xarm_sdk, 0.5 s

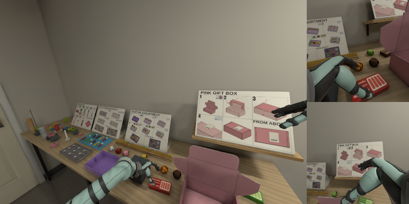R 546 -156 464, 20 74 -65, 97 -26 0, 81, tips 13 -10 103, 18 89 104, 3 90 105. L 527 246 71, 10 -60 -79, -99 -14 -3, 72, tips 13 3 104, 18 -81 105, 3 -82 105. Base. Head 26 9. Camera 154 41 610, 86 44 -27, 44 -90 -6
right.set_servo_cartesian([546.5, -156.4, 464.3, -179.9, -49.7, 74.7])
right.set_gripper_position(850)
right.move_thumb(12.7, -10.5, 103.3)
right.move_index(17.8, 89.1, 104.2)
right.move_middle(3.4, 89.7, 105.2)
left.set_servo_cartesian([527.3, 246.3, 70.6, -178.1, -37.8, -83.3])
left.set_gripper_position(756)
left.move_thumb(12.9, 2.6, 104.5)
left.move_index(17.8, -81.2, 105.4)
left.move_middle(3.5, -82.2, 105.2)
base.move(0.0, 0.0, 0.0)
head.move(26.4, 8.7)

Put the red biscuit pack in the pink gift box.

right.set_servo_cartesian([545.9, -156.3, 465.0, -179.9, -49.7, 74.8])
right.move_thumb(12.6, -10.3, 103.3)
right.move_index(17.8, 89.0, 104.3)
right.move_middle(3.4, 89.6, 105.3)
left.set_servo_cartesian([532.3, 237.5, 54.0, -180.0, -35.1, -82.7])
left.move_thumb(12.8, 2.8, 104.4)
left.move_index(17.8, -81.3, 105.4)
left.move_middle(3.4, -82.0, 105.2)
base.move(0.2, 0.1, 0.0)
